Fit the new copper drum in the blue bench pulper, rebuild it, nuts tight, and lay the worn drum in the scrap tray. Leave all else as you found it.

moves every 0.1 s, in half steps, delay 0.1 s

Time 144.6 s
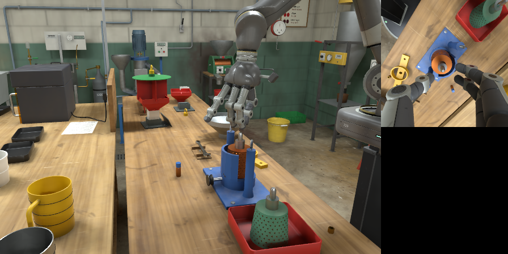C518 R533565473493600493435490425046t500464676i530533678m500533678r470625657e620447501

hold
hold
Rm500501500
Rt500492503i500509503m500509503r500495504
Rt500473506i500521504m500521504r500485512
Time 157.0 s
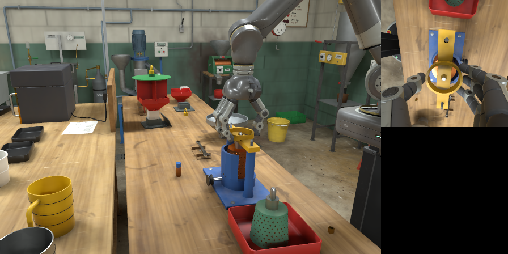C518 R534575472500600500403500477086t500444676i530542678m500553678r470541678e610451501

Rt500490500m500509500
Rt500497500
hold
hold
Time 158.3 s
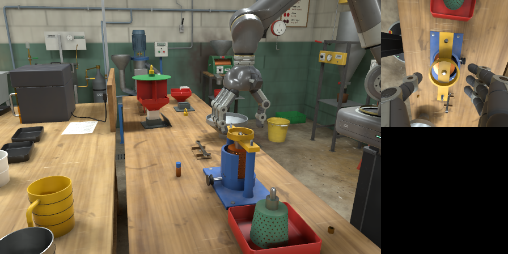C518 R534568472500600500403500477104t500435676i530562678m500563678r470562678e615449500

hold
hold
Rt500498500i500504500m500501500r500504500
Rt500492502i500520499m500508501r500514500
Rt500482502i500537494m500517501r500540493
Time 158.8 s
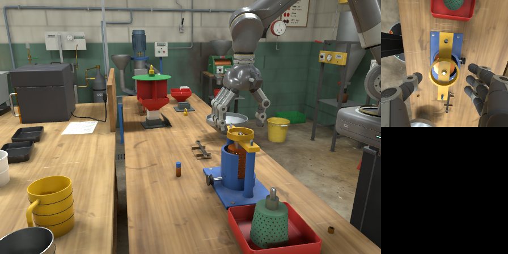C518 R534568472500600500403500477109t500433676i530569679m500565679r470567678e615449500

Rt500479501i500549484m500518501r500554482
Rt500481499i500542480m500519499r500538485
Rt500490499r500520488
Ri500511492r500510492
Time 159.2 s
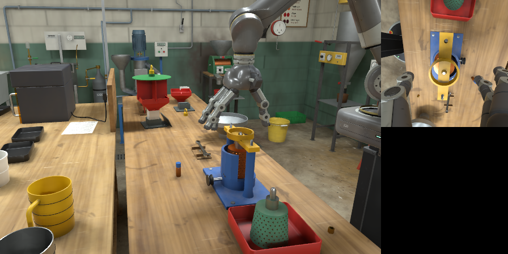C518 R534568472500600500403500477152t500412677i530618662m500587679r470616664e615449500

Rt500496499r500508494
Rt500497499
R502494500t500507499m500492500
R502482500t500511500m500488500
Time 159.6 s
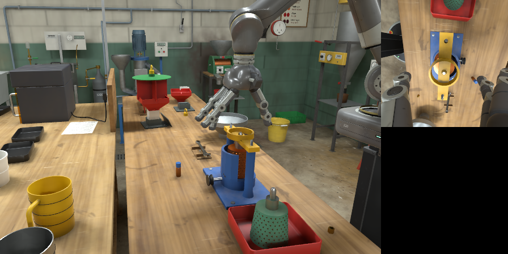C518 R534568472500600500403500477152t500408676i530623659m500590678r470625657e615449500

R506470495500494500500t500511499m500489499
R513466487500486500500t500509499m500490499
R521480473500476500500t500508500m500489500
R532506460500462500500t500507500m500488500
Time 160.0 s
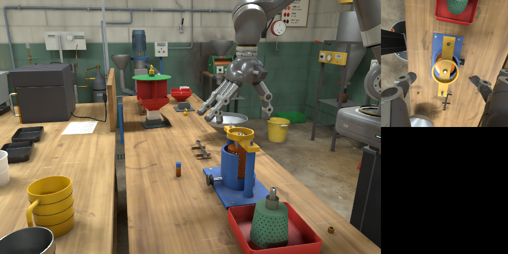C518 R537562469500600500406500466126t500423676i530623659m500572678r470625657e620447497

R541532449500450500500t500506500m500488500
R549548438500440500500t500507500m500488500
R557556431500434500500t500507499m500488500
R559558431500432500500t500508499m500488500e478508502
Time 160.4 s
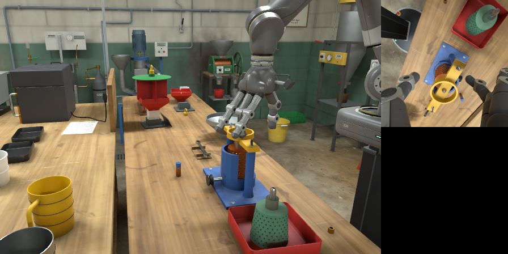C518 R547571456500600500429500429103t500431676i530623659m500557678r470625657e619447495

R559558431500432500500t500509500m500488500e468512504
R557558431500432500500t500509500m500488500e462514498
R559560429500432500500t500510500m500488500e455518493
R559560429498432500500t500510500m500488500e449522490
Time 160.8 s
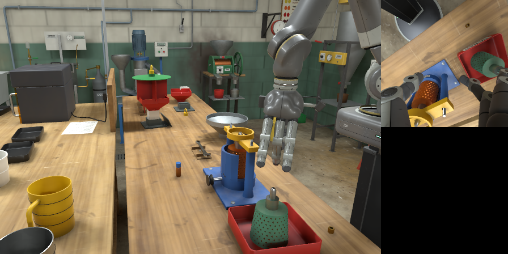C518 R560584441500600501475501403079t500440676i530623659m500543678r470625657e611450495

R559558431498432500500t500510500m500488500e444526482
R557558431498430500500t500509500m500488500
R557558431498432500500t500512500m500488500
R557558431500434500500t500512500m500495500
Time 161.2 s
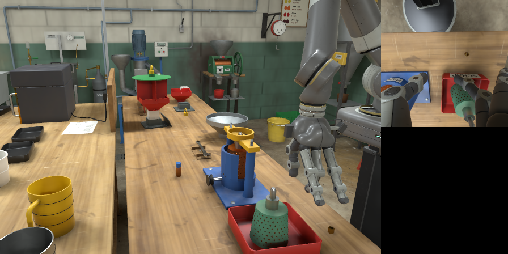C518 R573598425500600500528500404054t500452676i530623659m500529678r470625657e598456489

R553554436500438500500t500512500m500495500
R546544447498446500500t500512500m500496500
R534532460498460500500t500512500
R521520475498476500500t500512500
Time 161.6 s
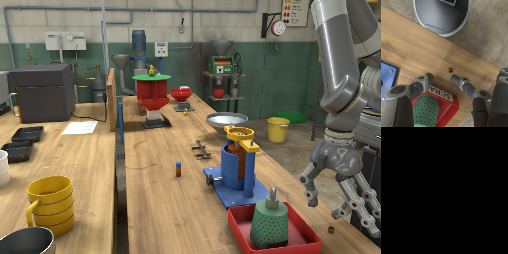C518 R582607414500600500562500422037t500464676i530623659m500524678r470625657e590462480

R511510487498486500500t500502499m500496499
R506504495t500505498i500499500m500490497r500497502
R500500500500500500500t500501500i500502498m500499500r500499500
Rt500506499i500501499m500495498r500499501
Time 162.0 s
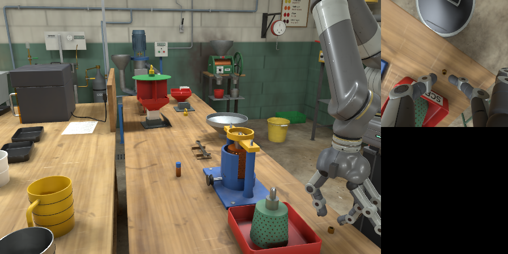C518 R585609412500600500569500428023t500471675i530620661m500517677r470623659e587465476

Rt500501501i500505495m500506502r500502498
R500500500i500504496m500502500
Rt500502501i500505496m500505502
Ri500503497m500503501r500505496
